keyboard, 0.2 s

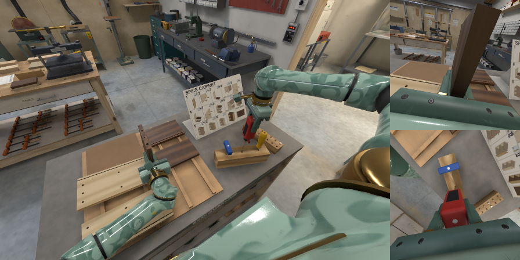R 240 435 460, 1 100 1, -11 -1 99, 42. L -197 524 376, -47 11 88, 88 8 46, 16. Base. Head -30 45. Camera 1552, 0 71 71, 100 0 0

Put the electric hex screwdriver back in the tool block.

R> x10 L> d2 f1 w1 i2 l4 x16
